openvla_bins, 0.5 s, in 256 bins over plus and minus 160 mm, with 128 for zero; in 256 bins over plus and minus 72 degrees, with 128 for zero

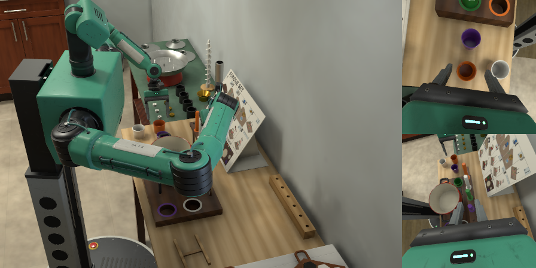R 35 -36 1710, -19 26 95, 96 -14 24, 28. L -199 -84 2207, 8 99 14, -97 11 -19, 80. Base. Camera 1309, 2 -81 -58

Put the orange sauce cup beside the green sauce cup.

128 128 128 128 128 128 66 130 152 148 128 128 127 186 128 128 128
